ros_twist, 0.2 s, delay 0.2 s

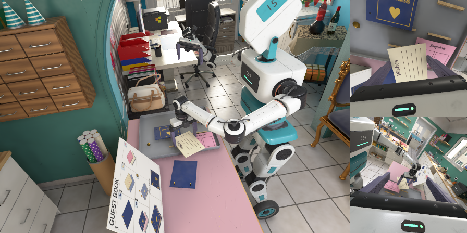R 409 -221 420, 15 94 -30, 93 -4 36, 128. L 528 77 80, 0 0 -100, -95 -33 0, 123. Base. Camera 622 916 917, -5 -78 -62, -98 15 -11

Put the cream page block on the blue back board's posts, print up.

right_twist: {linear: {x: 0.000, y: 0.000, z: 0.000}, angular: {x: 0.00, y: 0.00, z: 0.00}}
right_gripper: {position: 0.128}
left_twist: {linear: {x: 0.039, y: 0.109, z: -0.022}, angular: {x: 0.00, y: -0.01, z: -0.70}}
left_gripper: {position: 0.110}
cmd_vel: {linear: {x: 0.000, y: 0.000}, angular: {z: 0.00}}
